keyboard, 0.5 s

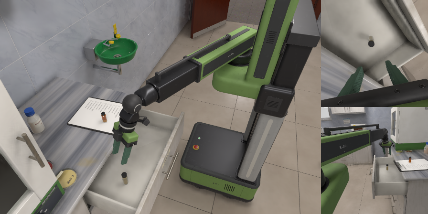R -183 820 603, -27 93 -23, 63 0 -78, 58. Camera 1032, -1 67 74, 100 2 0

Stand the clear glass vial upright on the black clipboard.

> f27
